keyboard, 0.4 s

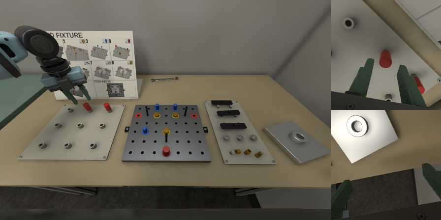R 522 248 108, -1 100 -1, 100 1 0, 110. L -346 308 338, 1 100 0, 87 0 50, 38. Base. Head 0 48. Camera 384, 0 74 67, 100 0 0

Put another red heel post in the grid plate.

L> f23 s1
